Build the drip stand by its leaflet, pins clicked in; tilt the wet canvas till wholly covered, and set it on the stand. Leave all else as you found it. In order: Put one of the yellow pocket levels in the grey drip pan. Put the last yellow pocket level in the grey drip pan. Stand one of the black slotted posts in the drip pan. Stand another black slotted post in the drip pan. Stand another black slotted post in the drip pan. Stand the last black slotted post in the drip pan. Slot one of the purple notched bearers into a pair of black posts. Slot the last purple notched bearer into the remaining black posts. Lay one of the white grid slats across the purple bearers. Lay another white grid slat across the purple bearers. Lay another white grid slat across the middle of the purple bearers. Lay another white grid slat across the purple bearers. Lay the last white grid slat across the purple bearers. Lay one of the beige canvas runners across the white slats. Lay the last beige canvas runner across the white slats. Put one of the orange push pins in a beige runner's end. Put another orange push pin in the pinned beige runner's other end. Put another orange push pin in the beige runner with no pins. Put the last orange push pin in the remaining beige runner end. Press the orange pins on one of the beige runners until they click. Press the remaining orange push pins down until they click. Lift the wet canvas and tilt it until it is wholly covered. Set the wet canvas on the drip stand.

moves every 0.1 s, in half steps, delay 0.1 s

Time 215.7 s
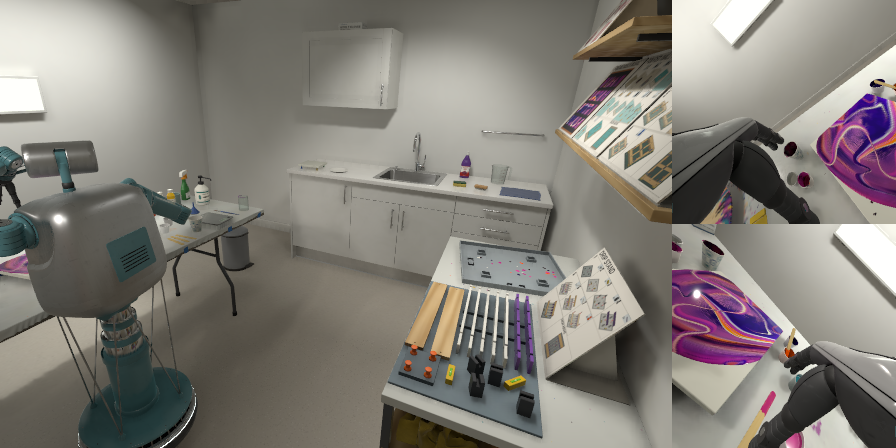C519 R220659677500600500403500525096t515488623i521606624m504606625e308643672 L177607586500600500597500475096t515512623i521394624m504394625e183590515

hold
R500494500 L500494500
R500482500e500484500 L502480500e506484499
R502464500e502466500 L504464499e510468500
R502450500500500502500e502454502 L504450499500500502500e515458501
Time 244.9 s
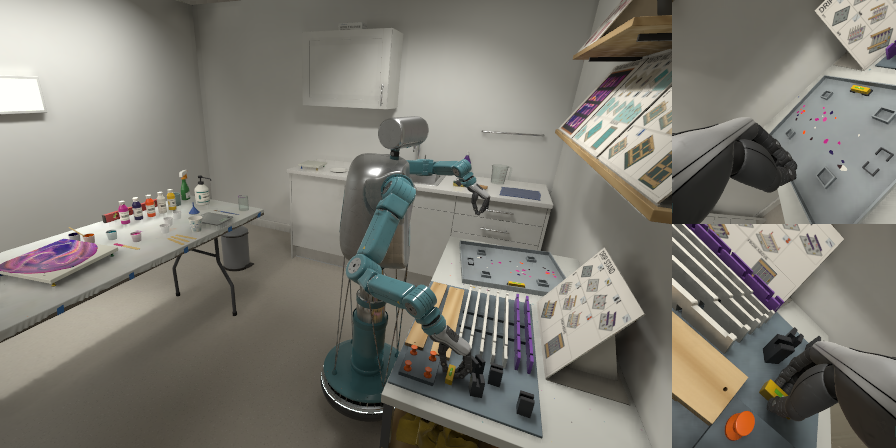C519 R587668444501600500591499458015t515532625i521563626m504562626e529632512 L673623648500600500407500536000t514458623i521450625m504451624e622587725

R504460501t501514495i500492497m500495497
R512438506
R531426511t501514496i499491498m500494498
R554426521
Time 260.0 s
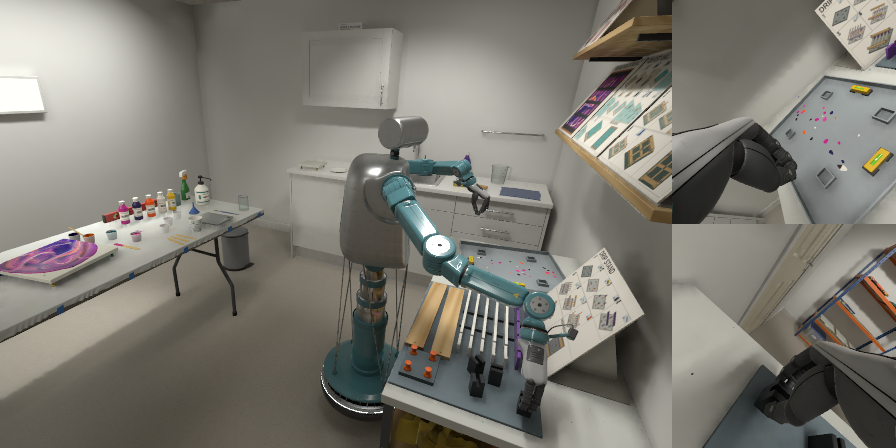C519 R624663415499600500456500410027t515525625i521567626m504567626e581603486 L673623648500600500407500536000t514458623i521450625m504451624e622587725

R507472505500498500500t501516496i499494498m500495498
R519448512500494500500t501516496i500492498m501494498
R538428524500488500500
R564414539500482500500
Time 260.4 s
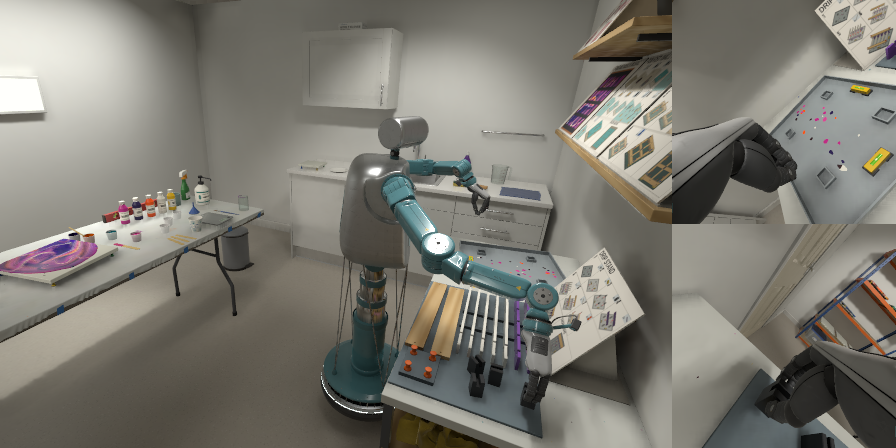C519 R629651418500600500462500407025t516527624i521567625m504567626e579600485 L672623648500600500407500537000t514458623i521450625m504451624e622587725

R584408555500476500500m500494498
R599406566500472500500
R603406575502470500500
R605408581502468500500
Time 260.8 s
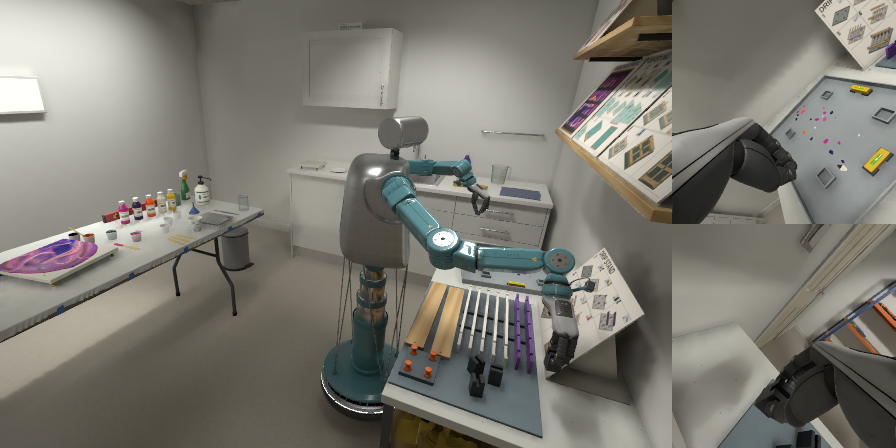C519 R647634430500600500479500402025t516527624i521567625m504567626e587597486 L672623648500600500407500536000t514458623i521450625m504451624e622587724

R601408584500466500500
R600406586500466500500
R597410591500466500500
R593418594500466500500
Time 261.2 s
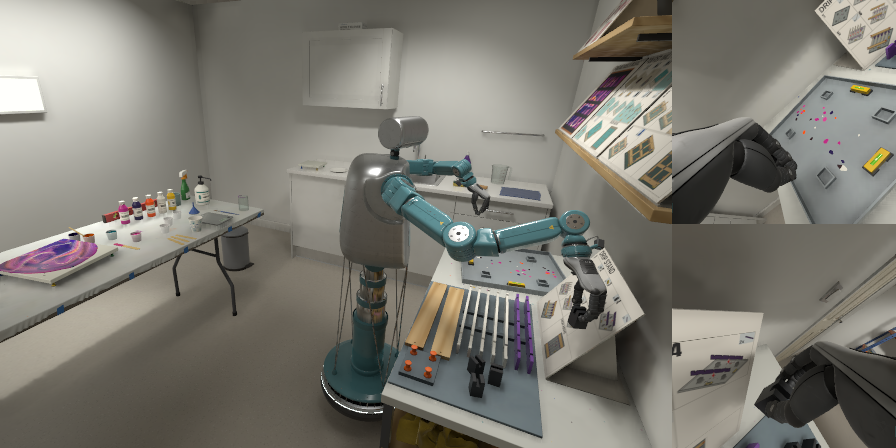C519 R667615448500600500503500400025t516527624i521567625m504567626e601592492 L673623648500600500407500536000t514458623i521450625m504451624e622587724

R588436597500466500500e560470538
R584460600502466500500e552476537
R581482603502464500500
R577496605500464500500
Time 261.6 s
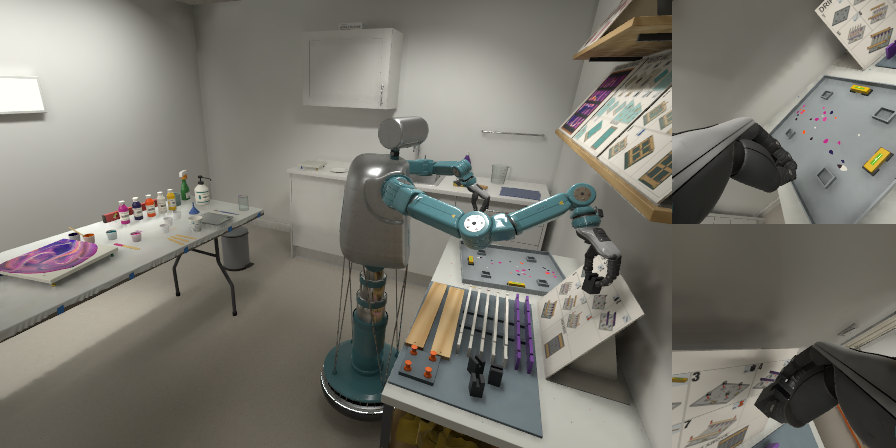C519 R685605469499600500527500404025t516527624i521567625m504567626e612587500 L672623648500600500407500536000t514458623i521450625m504451624e622587724

R572500609500464500500
R569502612500466500500
R563500615502466500500
R559500616502466500500
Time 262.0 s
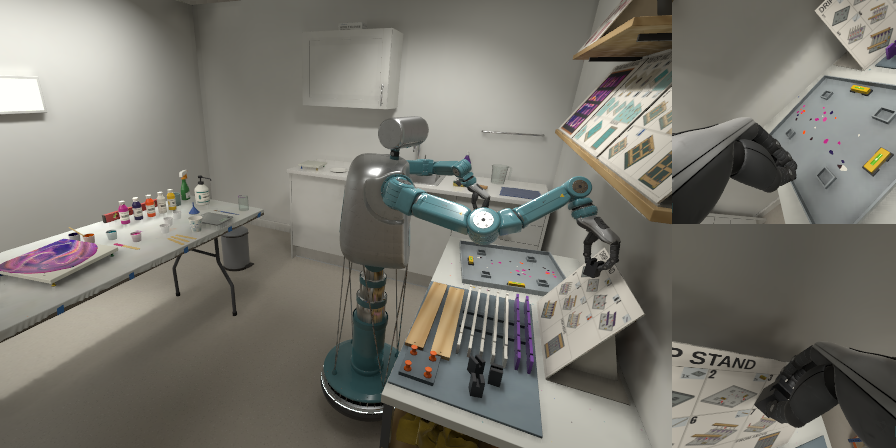C519 R699605492499600500550500414025t516527624i521567625m504567626e621588510 L673623648500600500407500536000t514458623i521450625m504451624e622587724

R554500619502464500500
R550500620500464498500
R546502623500466498500
R541508624500466500500e526496551
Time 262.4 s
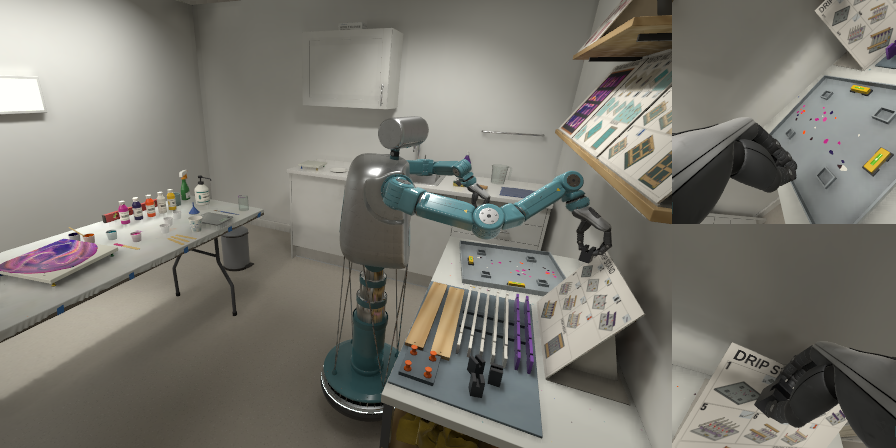C519 R710605517500600499570500429025t516527624i521567625m504567626e627588522 L673623648500600500407500536000t514458623i521450625m504451624e622587724

R537524625502466500500
R533546626502466500500
R527568627500468500500
R523582628500468500500
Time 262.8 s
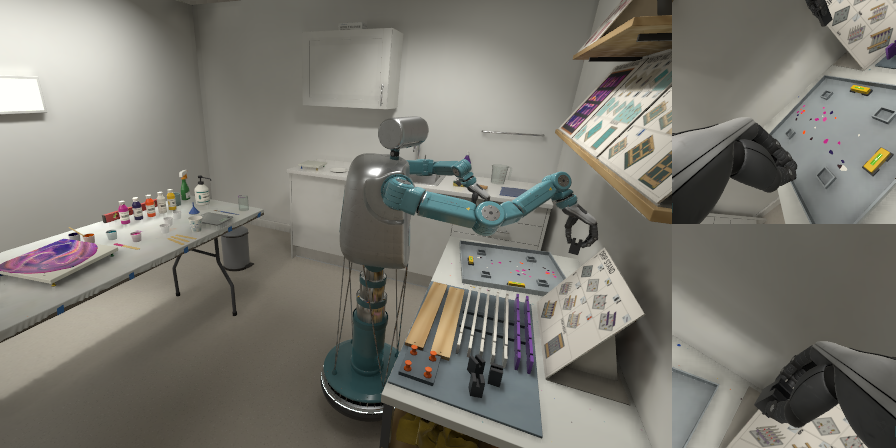C519 R717614543500600499585500448025t516527624i521567625m504567626e631591533 L673623648500600500407500536000t514458623i521450625m504451624e622587724

R520590625502468500500
R515594618502470500500
R510594598500476500500
R506594572500482498500
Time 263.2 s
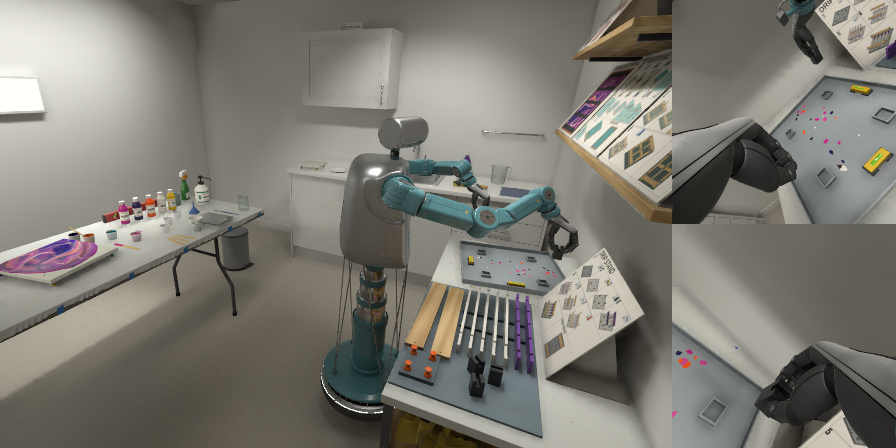C519 R720633568499600499594501467025t516527624i521567625m504567626e632599545 L673623648500600500407500536000t514458623i521450625m504451624e622587724

R504592544502490498500
R501592520502496500500
R499584506
R500572500
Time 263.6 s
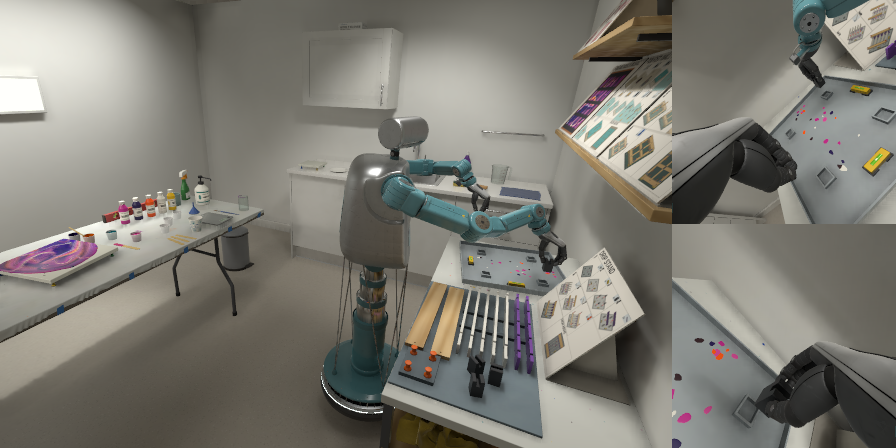C519 R720652574499600500596501471025t516527624i521567625m504567626e630606551 L673623648500600500407500537000t514458623i521450625m504451624e622587724

R500550500
R500528500
R500512500
hold
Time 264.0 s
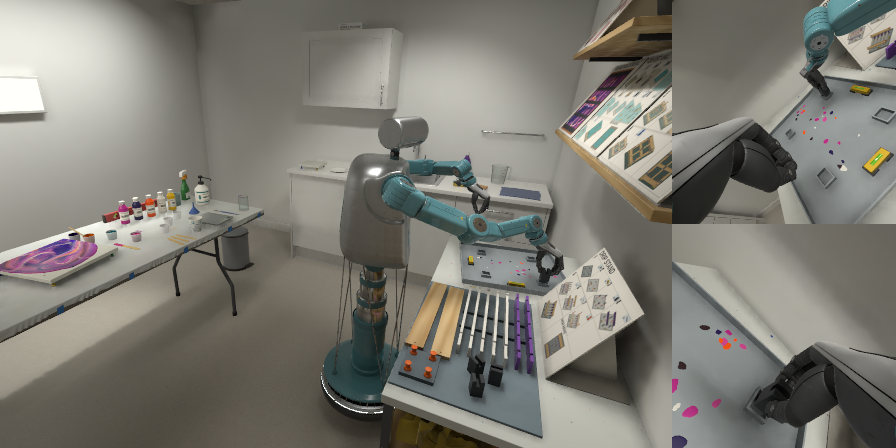C519 R720659574499600500596500471025t516527624i521567625m504567626e629608553 L673623648500600500407500537000t514458623i521450625m504451624e622587725

hold
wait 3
R500500500500496498500
R500502500500494498500e499500488
R498504500500494498500
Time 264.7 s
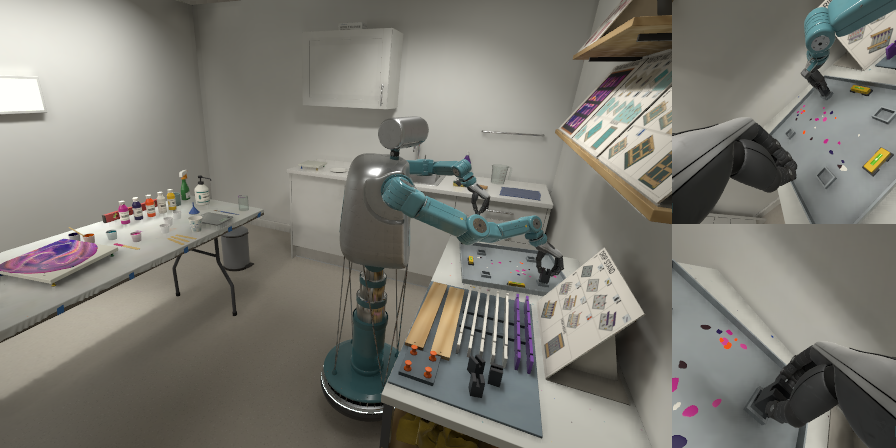C519 R720660574500600500596499473025t516527624i521567625m504567626e629608551 L673623648500600500407500537000t514458623i521450625m504451624e622587725

R498502502502496498500
R498504502t500514496
R500504500
R500508500
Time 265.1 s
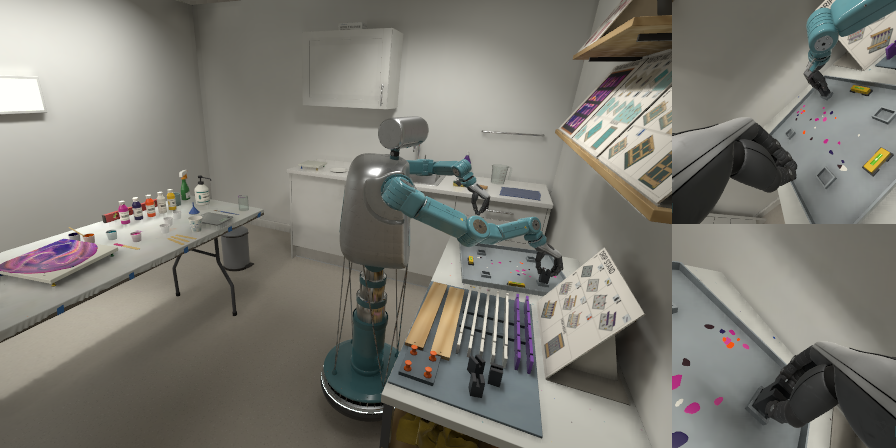C519 R720660574502600500597499475025t515527624i521567625m504567626e629609550 L673623648500600500407500536000t514458623i521450625m504451624e622587725

R500510500
R500516500
R500520500
R500516500
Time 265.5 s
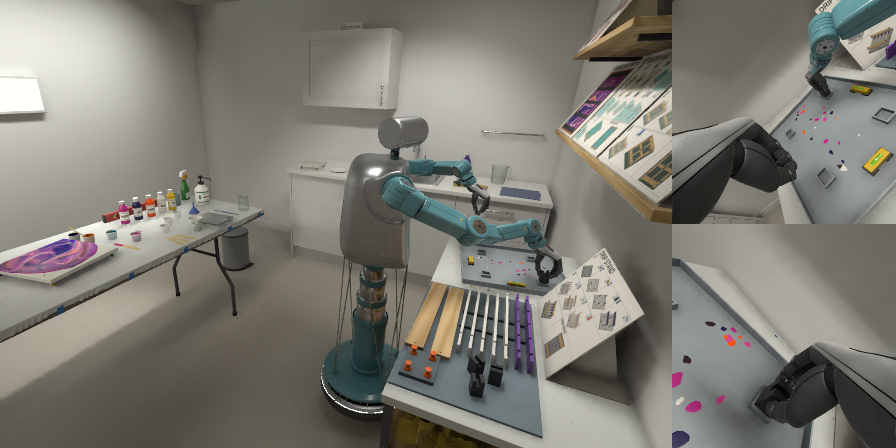C519 R720663574501600500597499475025t515527624i521567625m504567626e628610551 L673623648500600500407500536000t514458623i521450625m504451624e622587725

hold
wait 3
Rt500507499i500496499m500497499
Rt501500500i500499500m500499500
Rt500499500i500501500m500501500
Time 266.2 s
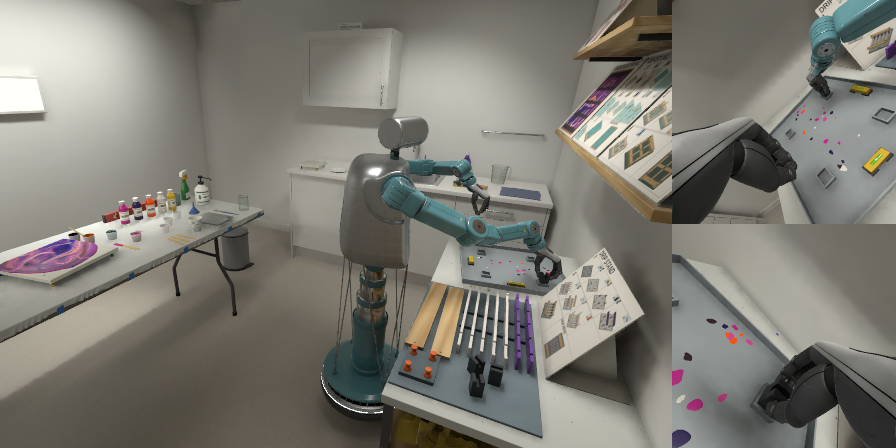C519 R720664574502600500597499475026t515527625i521568625m504567626e628610552 L672623648500600500407500537000t514458623i521450625m504451624e622587725

Rt500499500i500502500m500502500
Rt500499500i500503500m500503500
Rt500498500i500503500m500503500
Rt500493500i500506500m500506500
hold
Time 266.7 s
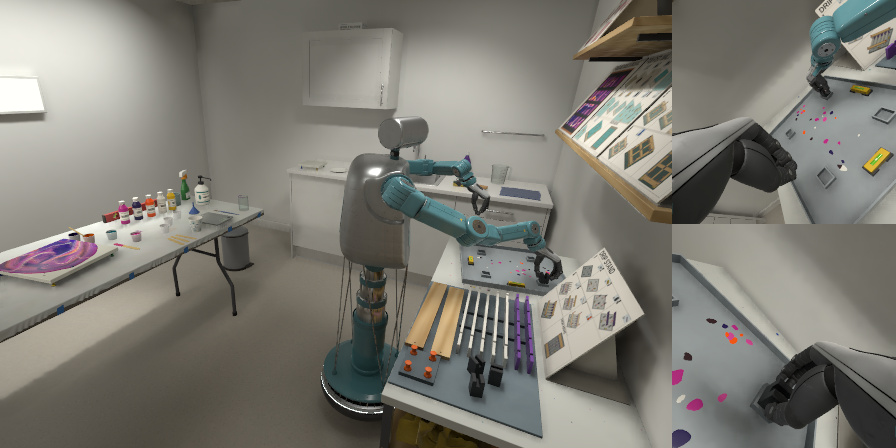C519 R720664574501600500597499475037t515521625i521573626m504573626e628610552 L673623648500600500407500537000t514458623i521450625m504451624e622587725

hold
hold
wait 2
R500498500
R500492500
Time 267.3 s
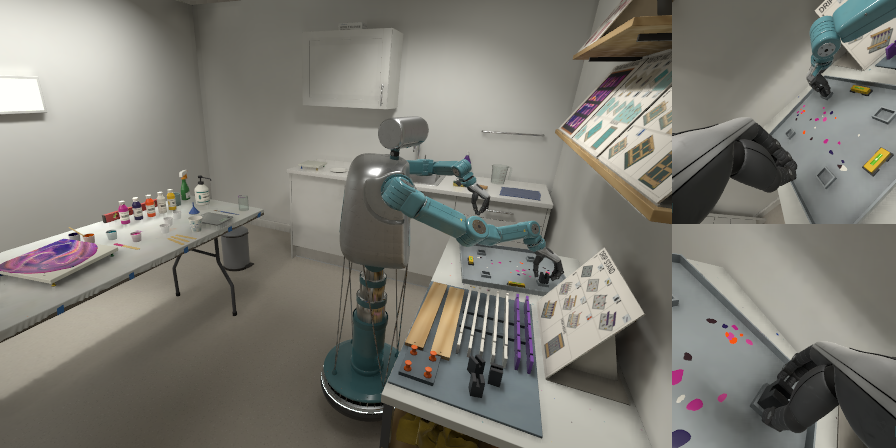C519 R720664574501600500597499475042t515518625i521576626m504575626e628610552 L673623648500600500407500537000t514458623i521450625m504451624e622587725

R500472500
R500448500
R500428498
R499416496
